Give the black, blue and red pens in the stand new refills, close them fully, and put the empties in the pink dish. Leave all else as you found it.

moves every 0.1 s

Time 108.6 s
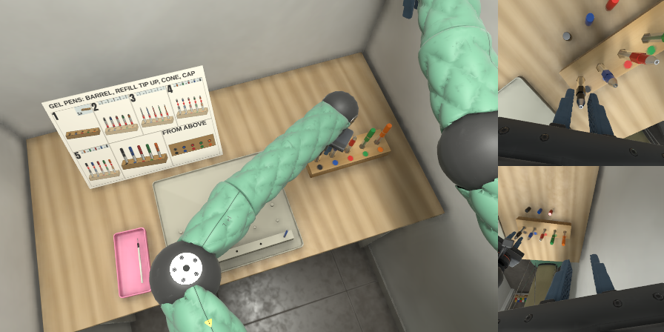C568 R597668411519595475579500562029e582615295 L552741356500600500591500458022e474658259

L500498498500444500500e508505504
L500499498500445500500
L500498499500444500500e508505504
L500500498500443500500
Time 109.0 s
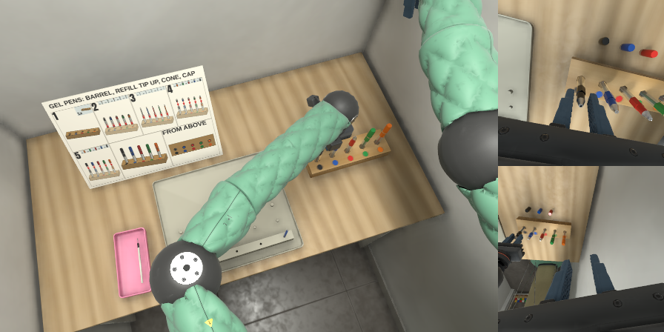C568 R597668411519595476579500562029e582614295 L552741356500600500592500539022e474657259

L500498499501443500500e506505503
L500499499501445500500
L500498499500445500500e508505504
L500498498500447500486
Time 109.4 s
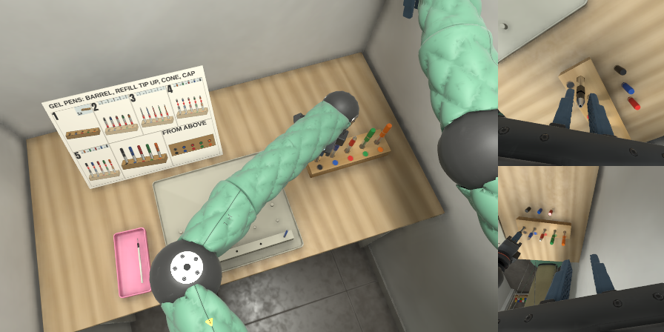C568 R597668411519595476579500562029e582614295 L552742356500600500534500594022e474657259

L500497499500466500500
hold
hold
L499499498501504500500
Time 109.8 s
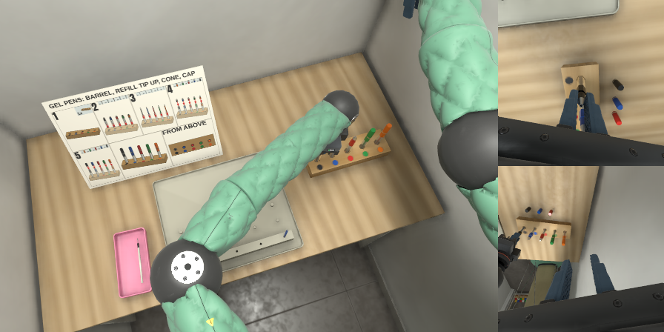C568 R597668411519595476579500562029e582614295 L552741356500600500504500600011e474657259

L499499498501523500500e506505503
Re515516514 L500499498500544500500
L500499499500554500500e507508503
L500500499500556500500
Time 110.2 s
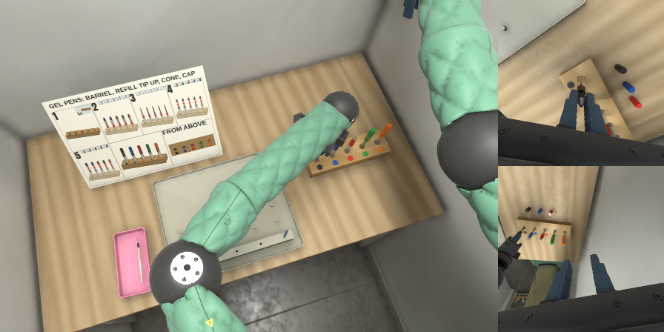C568 R597669411519595475579500562029e582614295 L552741356500600500554500584012e474657259

L499499499500557500500
L500500498500556500500e506511503
L500499499500557500500e507507504
L500499499500557500500
